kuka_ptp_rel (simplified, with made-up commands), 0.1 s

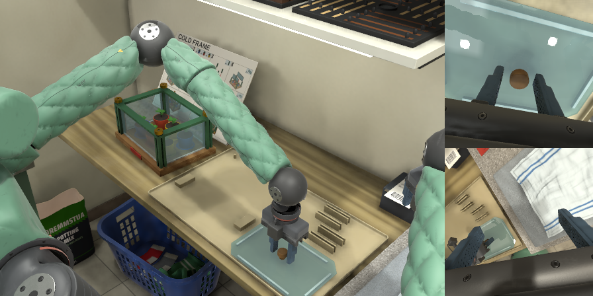R joints 113 80 -86 106 -80 94 -134, 679 -558 308, 31 14 -94, -27 -94 -23, 110. L joints 115 -1 -116 98 114 -62 91, 629 -255 32, 0 0 -100, 6 -100 0, 44. Torso joints 550. Base. Camera -43 -835 920, 53 64 -55, 77 -64 0

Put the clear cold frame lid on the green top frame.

L: PTP_REL {A1 0.00, A2 0.01, A3 0.03, A4 -0.02, A5 0.03, A6 -0.05, A7 -0.03}
L: GRIP(4.5)
